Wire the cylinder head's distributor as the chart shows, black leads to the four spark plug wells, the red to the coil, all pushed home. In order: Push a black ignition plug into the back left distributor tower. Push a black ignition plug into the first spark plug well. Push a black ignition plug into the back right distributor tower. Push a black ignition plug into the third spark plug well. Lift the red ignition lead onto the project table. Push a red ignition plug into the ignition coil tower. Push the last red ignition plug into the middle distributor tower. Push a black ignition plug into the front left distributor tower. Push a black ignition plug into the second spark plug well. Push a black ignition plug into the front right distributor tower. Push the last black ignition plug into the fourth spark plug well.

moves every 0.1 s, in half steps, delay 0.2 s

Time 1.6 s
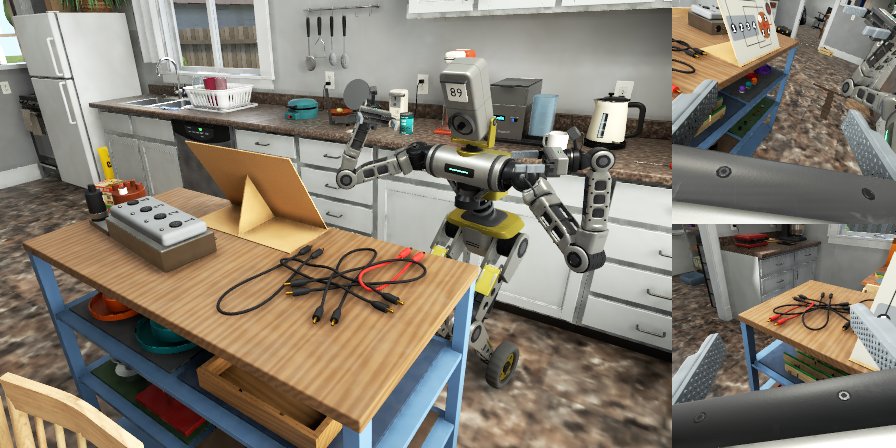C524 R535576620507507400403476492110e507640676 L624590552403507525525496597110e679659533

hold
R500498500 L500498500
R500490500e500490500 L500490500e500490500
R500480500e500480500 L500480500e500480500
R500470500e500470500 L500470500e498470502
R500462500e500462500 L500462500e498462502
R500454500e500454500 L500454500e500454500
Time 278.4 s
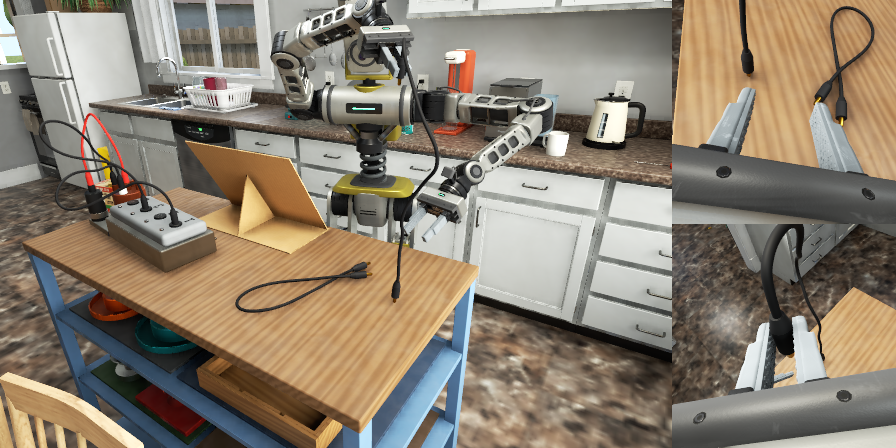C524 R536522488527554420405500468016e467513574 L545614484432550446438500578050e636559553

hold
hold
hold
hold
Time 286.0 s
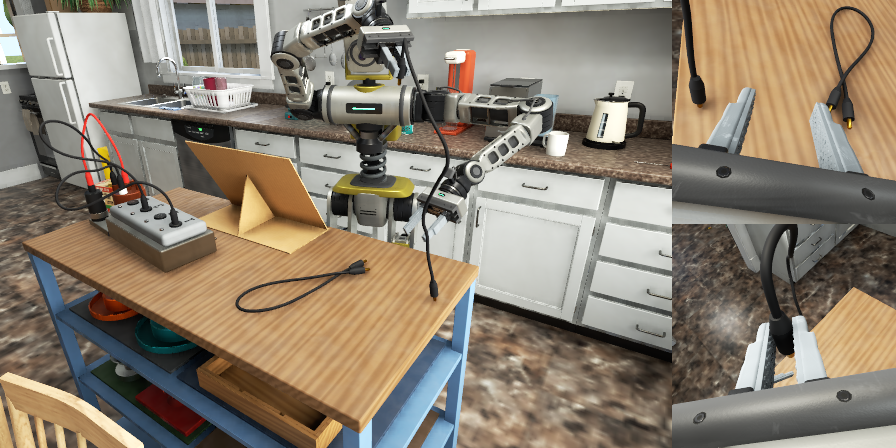C524 R536522488527554420405500468016e467513574 L545614484432550446438500578050e636559553

hold
hold
hold
hold
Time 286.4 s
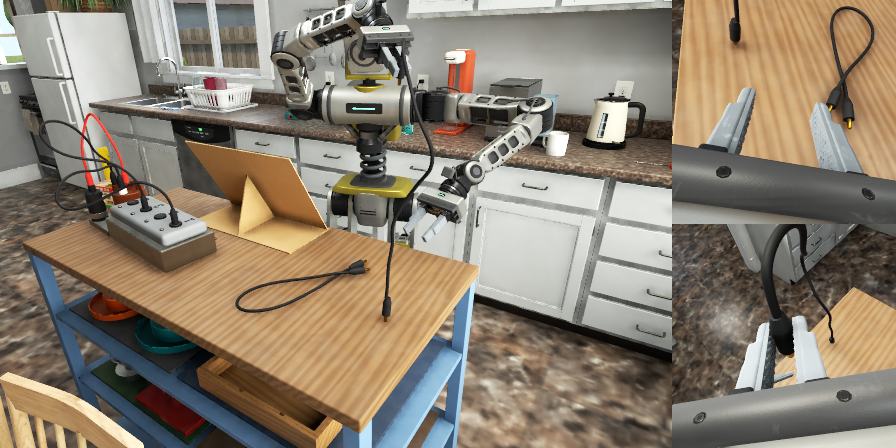C524 R536522488527554420405500468016e467513574 L545614484432550446438500578050e636559553

hold
hold
hold
hold
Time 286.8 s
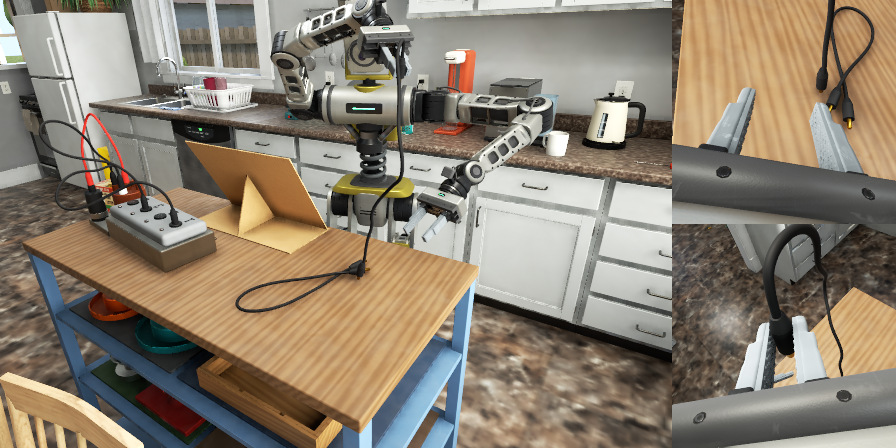C524 R536522488527554420405500468016e467513574 L545614484432550446438500578050e636559553

hold
hold
hold
hold
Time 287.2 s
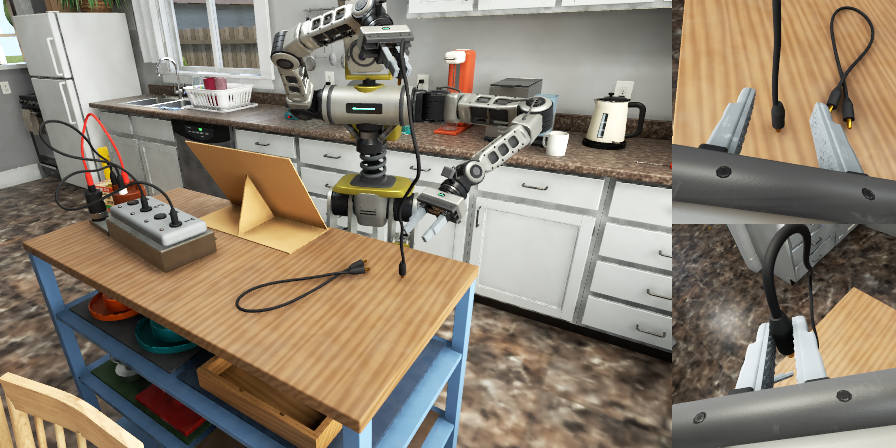C524 R536522488527554420405500468016e467513574 L545614484432550446438500578050e636559553

hold
hold
hold
hold
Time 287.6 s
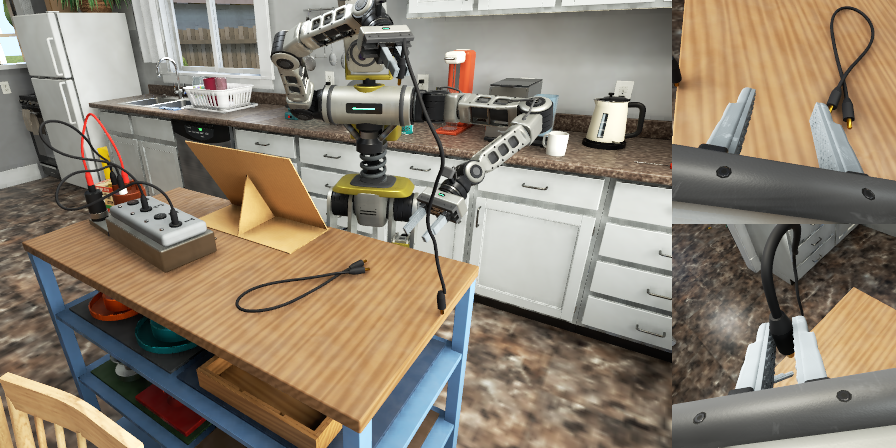C524 R536522488527554420405500468016e467513574 L545614484432550446438500578050e636559553

hold
hold
hold
hold
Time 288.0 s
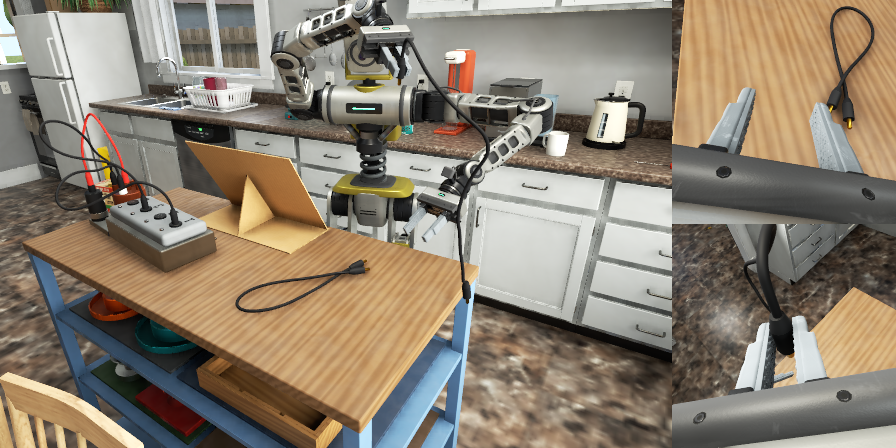C524 R536522488527554420405500468016e467513574 L545614484432550446438500578050e636559553

hold
hold
hold
hold
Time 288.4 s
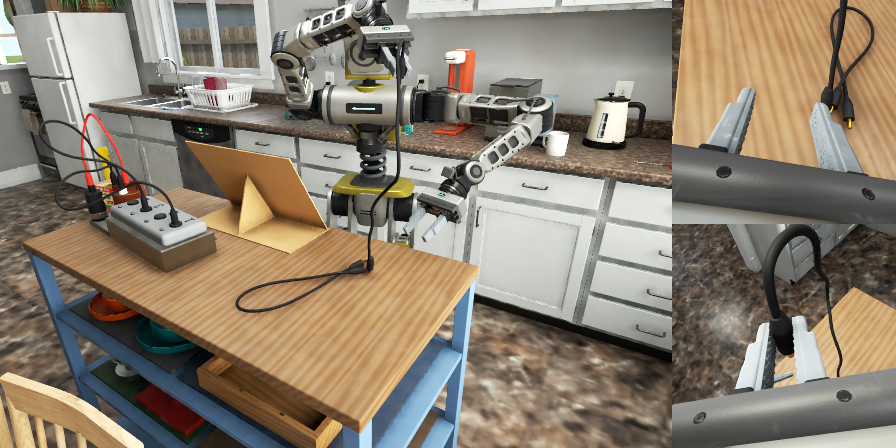C524 R536522488527554420405500468016e467513574 L545614484432550446438500578050e636559553

hold
hold
hold
hold
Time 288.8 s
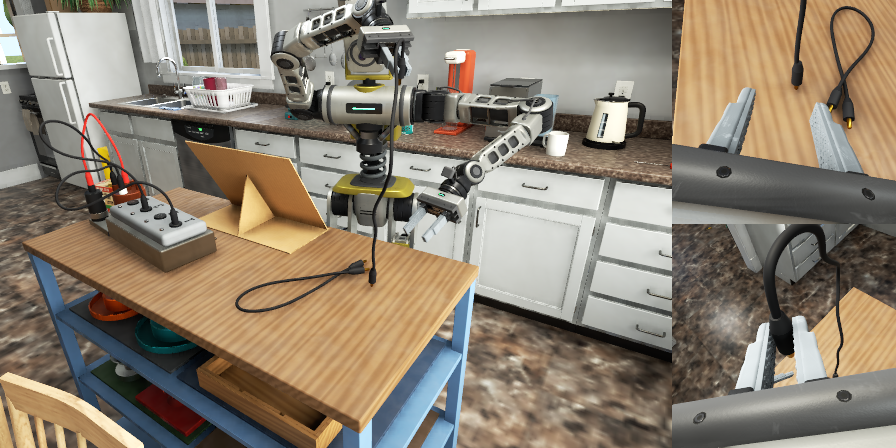C524 R536522488527554420405500468016e467513574 L545614484432550446438500578050e636559553

hold
hold
hold
hold
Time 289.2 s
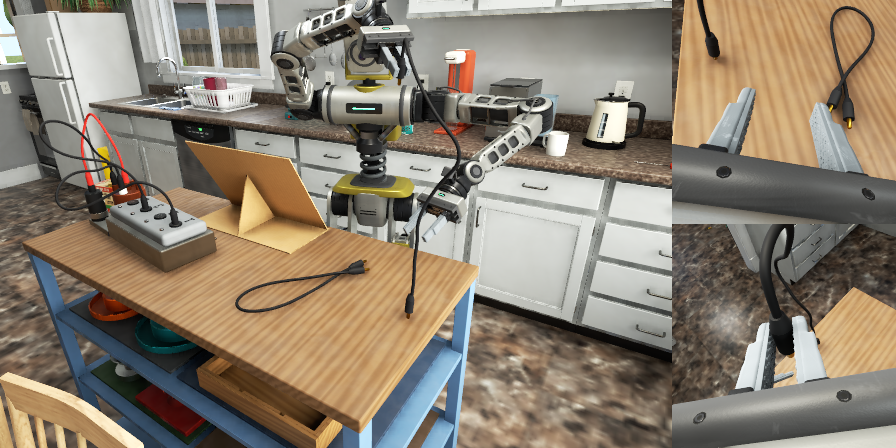C524 R536522488527554420405500468016e467513574 L545614484432550446438500578050e636559553

hold
hold
hold
hold
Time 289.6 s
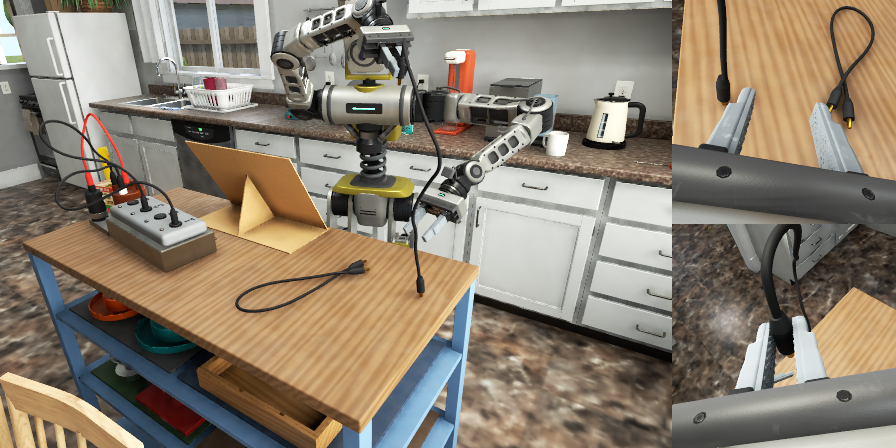C524 R536522488527554420405500468016e467513574 L545614484432550446438500578050e636559553

hold
hold
hold
hold
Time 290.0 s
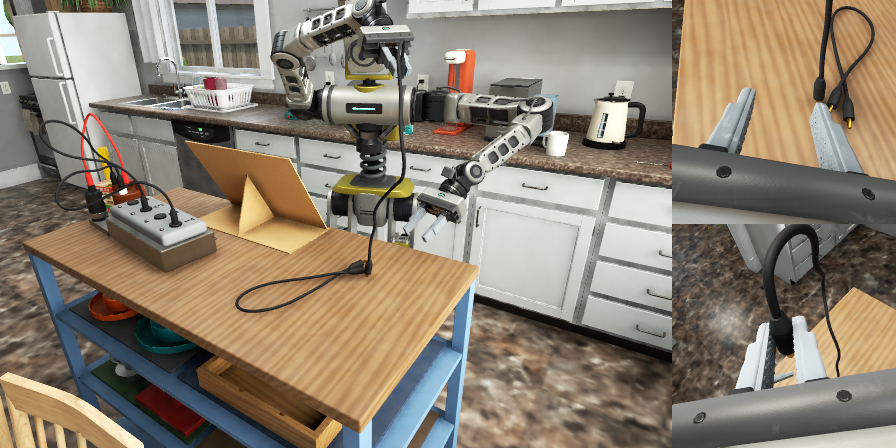C524 R536522488527554420405500468016e467513574 L545614484432550446438500578050e636559553

hold
hold
hold
hold
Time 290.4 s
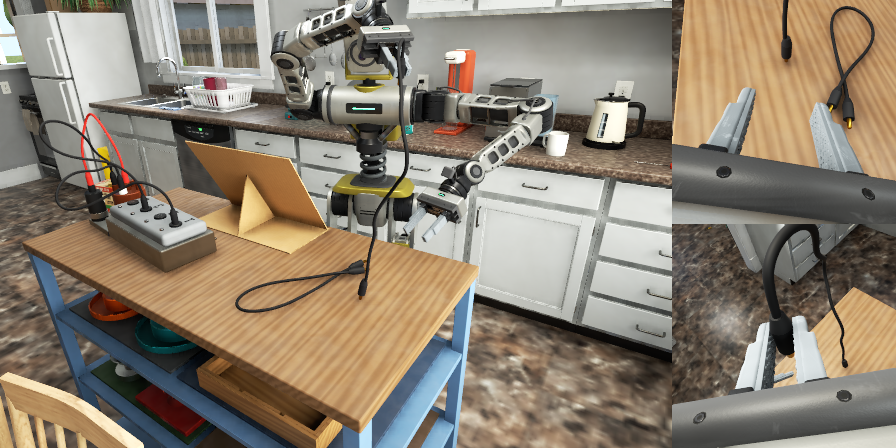C524 R536522488527554420405500468016e467513574 L545614484432550446438500578050e636559553

hold
hold
hold
hold
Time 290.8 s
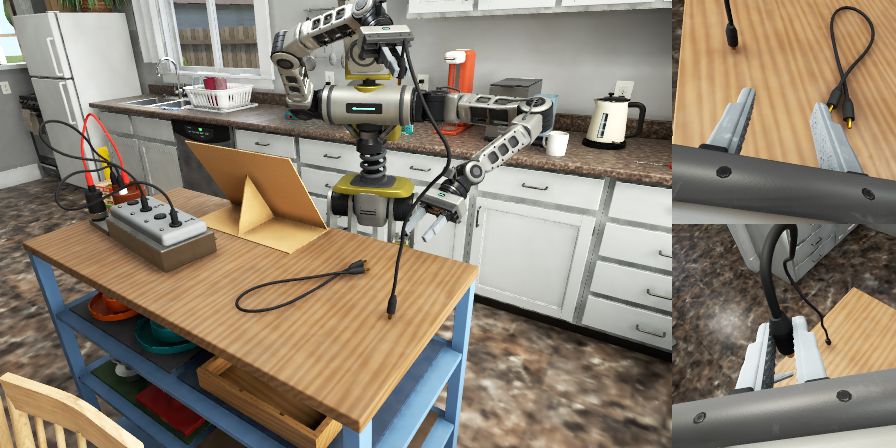C524 R536522488527554420405500468016e467513574 L545614484432550446438500578050e636559553

hold
hold
hold
hold
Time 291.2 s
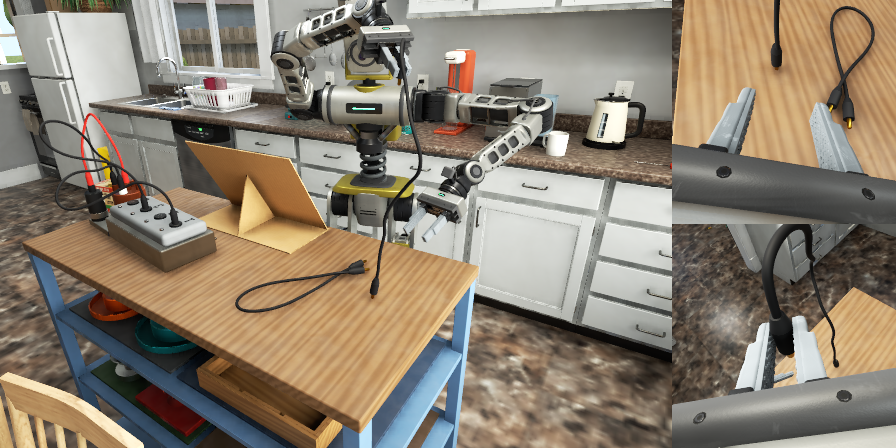C524 R536522488527554420405500468016e467513574 L545614484432550446438500578050e636559553

hold
hold
hold
hold
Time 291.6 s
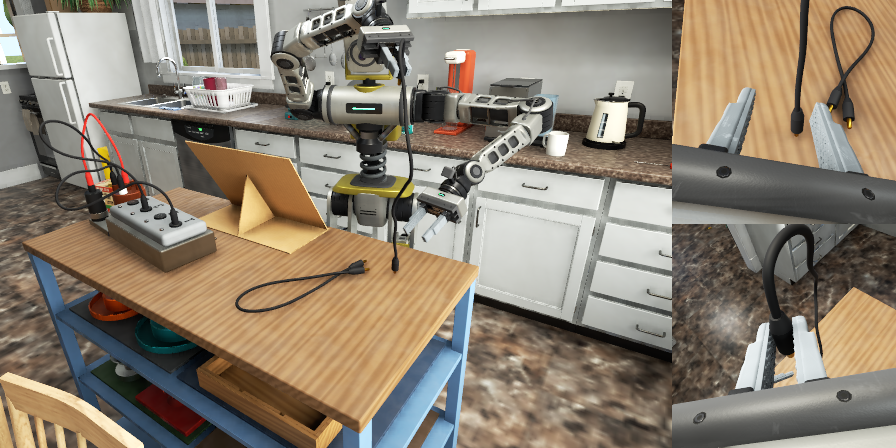C524 R536522488527554420405500468016e467513574 L545614484432550446438500578050e636559553

hold
hold
hold
hold
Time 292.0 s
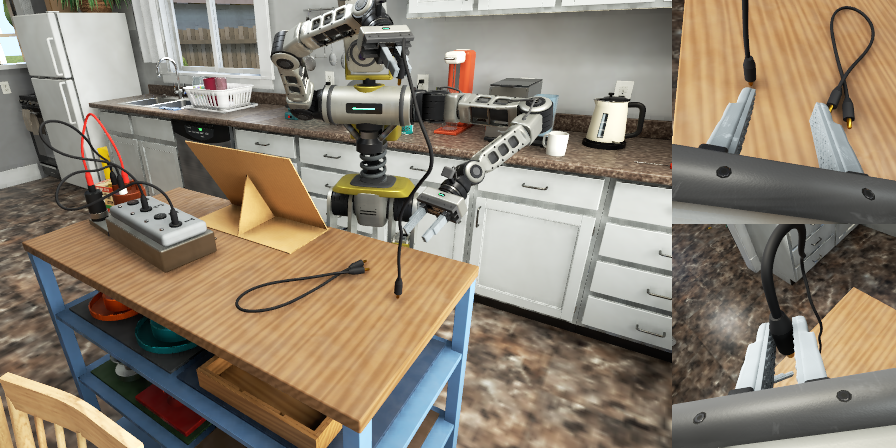C524 R536522488527554420405500468016e467513574 L545614484432550446438500578050e636559553

hold
hold
hold
hold
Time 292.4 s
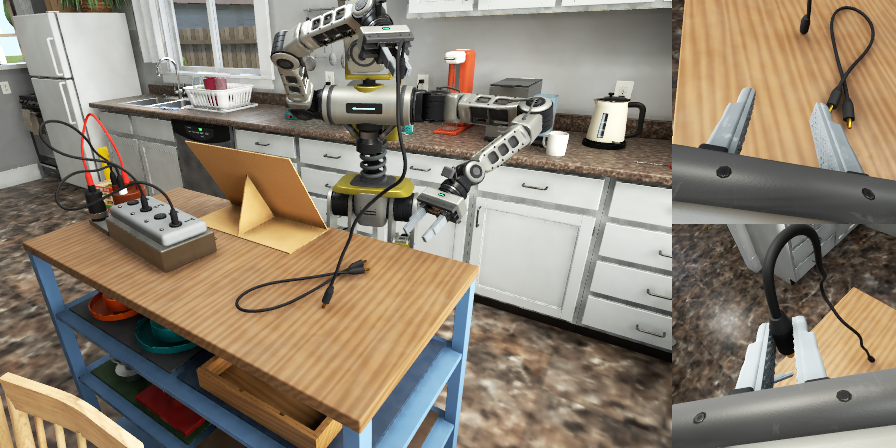C524 R536522488527554420405500468016e467513574 L545614484432550446438500578050e636559553

hold
hold
hold
hold
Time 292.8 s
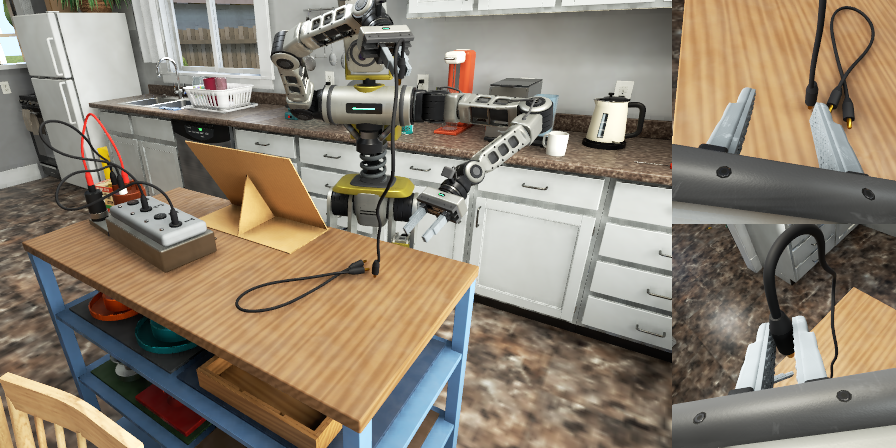C524 R536522488527554420405500468016e467513574 L545614484432550446438500578050e636559553

hold
hold
hold
hold
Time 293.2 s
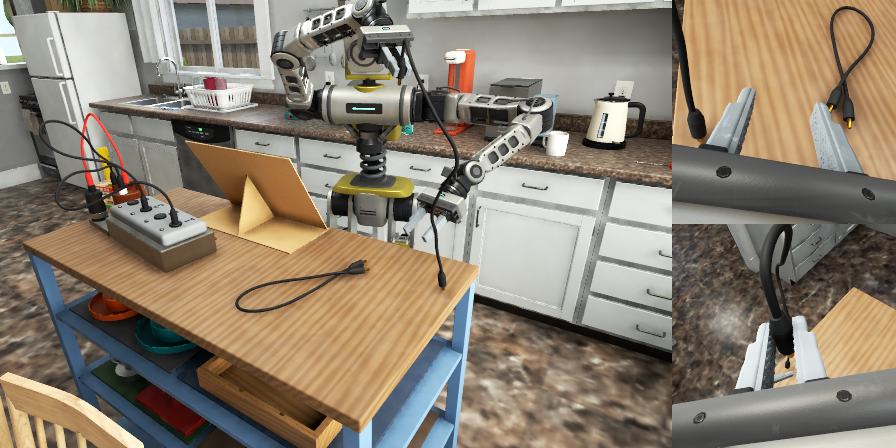C524 R536522488527554420405500468016e467513574 L545614484432550446438500578050e636559553

hold
hold
hold
hold
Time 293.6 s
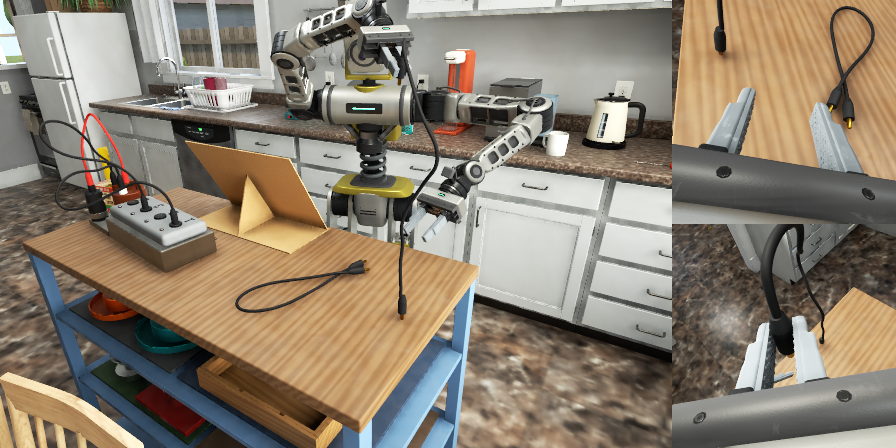C524 R536522488527554420405500468016e467513574 L545614484432550446438500578050e636559553

hold
hold
hold
hold
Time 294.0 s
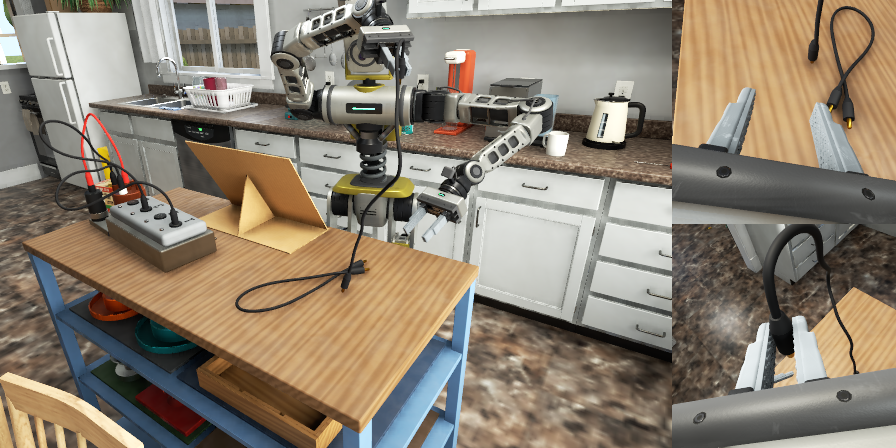C524 R536522488527554420405500468016e467513574 L545614484432550446438500578050e636559553

hold
hold
hold
hold
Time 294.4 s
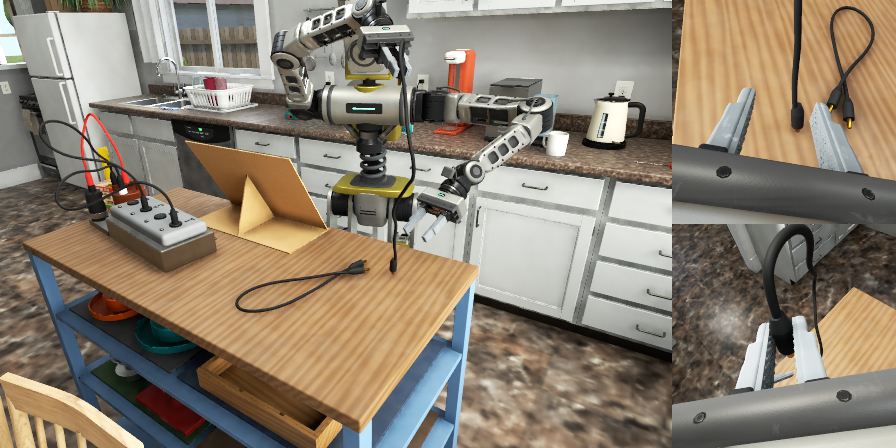C524 R536522488527554420405500468016e467513574 L545614484432550446438500578050e636559553

hold
hold
hold
hold
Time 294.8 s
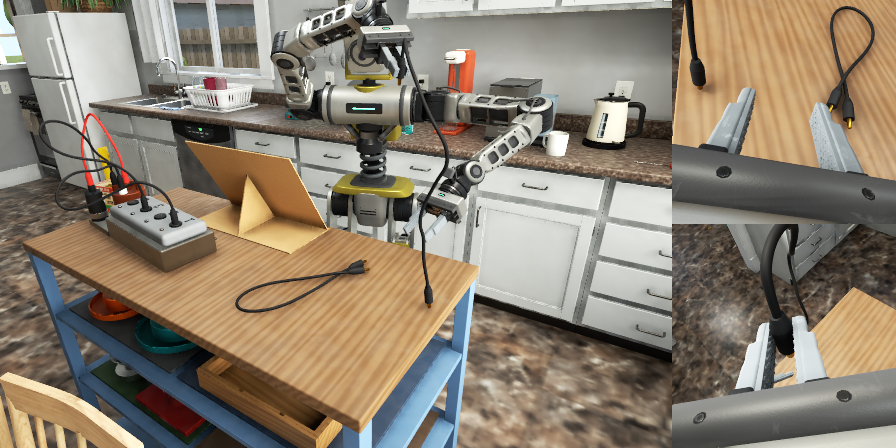C524 R536522488527554420405500468016e467513574 L545614484432550446438500578050e636559553

hold
hold
hold
hold
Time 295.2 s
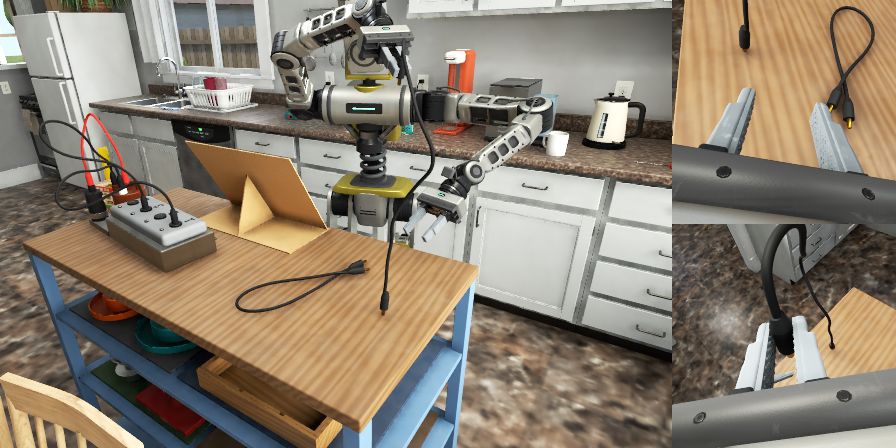C524 R536522488527554420405500468016e467513574 L545614484432550446438500578050e636559553

R502504502
R502510502
R502518504
R505526506
